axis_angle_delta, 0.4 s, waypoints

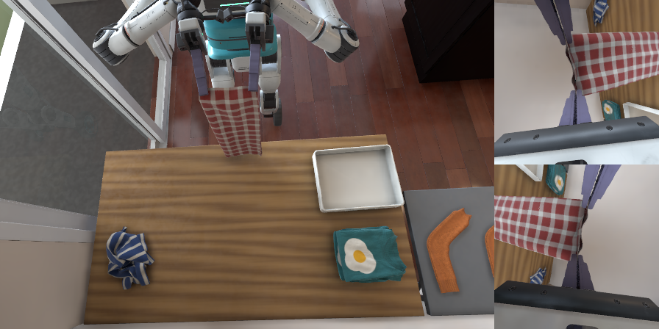R 529 -85 1275, 93 11 -34, 34 5 94, 3. L 527 51 1276, 93 -12 -35, -34 4 -94, 3. Base. Camera 943 62 1899, -30 -6 -95, 4 100 -7

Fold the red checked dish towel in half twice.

right position: 1.5 0.0 -1.4; gripper: 0.4
left position: 1.5 0.0 -1.4; rotation: 0.16 -0.99 0.05 1.2; gripper: 0.4
base: 0.0 0.0 0.0
